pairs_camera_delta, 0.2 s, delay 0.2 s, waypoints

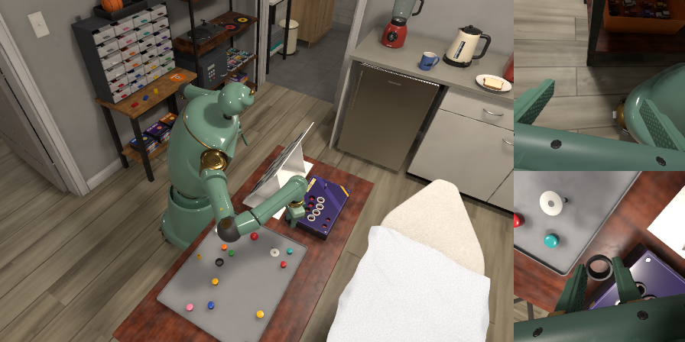R 141 207 1359, -3 71 70, -33 -67 67, 33. L -109 -145 2078, 43 87 23, -71 49 -51, 110. Base. Camera 1930, 3 -71 -71

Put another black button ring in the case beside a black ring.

R: position x=+60 y=-48 z=+65 rotation rx=+0.1 ry=+0.2 rz=-0.3 grip=-10 | L: position x=-1 y=+0 z=+0 rotation rx=+0.5 ry=-0.7 rz=-0.3 | base forward=+0 left=+0 turn_left=+0.1
